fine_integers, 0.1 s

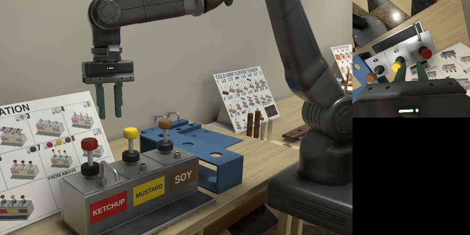R 398 479 267, -7 4 -100, 38 93 1, 27. Base. Camera -300 997 503, 66 -70 -28, -73 -69 1
39797,47908,26688,-5908,-30082,-321,2732,0,0,0

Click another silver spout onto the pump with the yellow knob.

42866,43413,26573,-9423,-29224,-298,2890,0,-1,1
